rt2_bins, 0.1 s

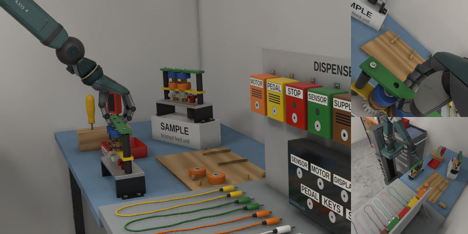R 501 11 1006, 1 6 -100, 100 -9 0, 23, tips 15 28 124, 21 66 125, 5 66 125. Base. Camera 59 -1483 1320, 38 90 -20, 92 -40 -6

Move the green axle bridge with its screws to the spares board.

0 128 128 129 128 128 128 233 128 127 129 128 129 128 128 129 128 128 128 128
